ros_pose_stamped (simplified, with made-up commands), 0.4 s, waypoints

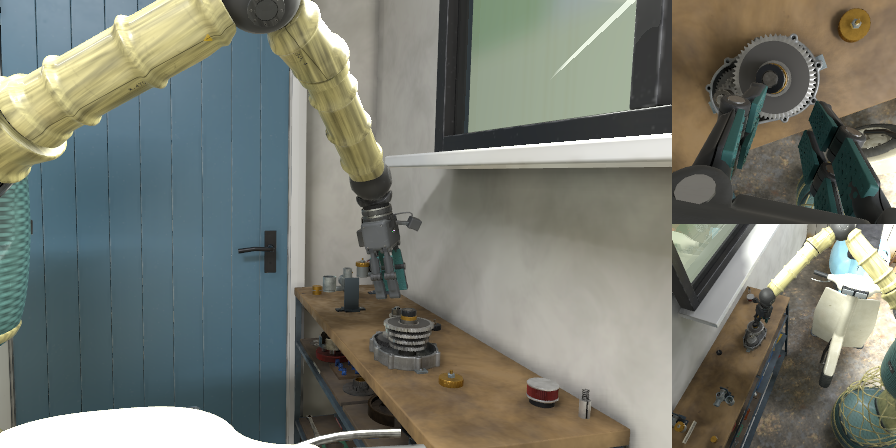R 795 -428 167, 20 -10 -98, -89 -43 -14, 42. Base. Camera -21 -1199 401, 65 76 -9, 76 -65 2
pose: {position: {x: 0.7947, y: -0.4279, z: 0.1669}, orientation: {x: -0.839, y: 0.532, z: -0.111, w: 0.012}}
gripper: {position: 0.0423}
base: {forward: 0.0000, left: 0.0000, turn_left: 0.000}

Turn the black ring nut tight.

pose: {position: {x: 0.7450, y: -0.4098, z: 0.1903}, orientation: {x: -0.851, y: 0.470, z: -0.234, w: 0.026}}
base: {forward: 0.0001, left: 0.0000, turn_left: 0.000}
